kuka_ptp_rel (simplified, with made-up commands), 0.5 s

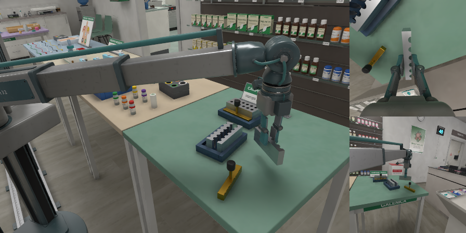R joints -13 97 229 257 0 -97 67, 966 211 954, 0 0 -100, 81 59 0, 16. Torso joints 583. Base. Camera 991 -391 1340, -40 78 -48, 91 41 -7

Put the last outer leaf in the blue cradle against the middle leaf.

PTP_REL {A1 -2.51, A2 1.45, A3 -27.5, A4 -28.0, A5 -0.07, A6 -1.30, A7 23.36}
GRIP(0.3)
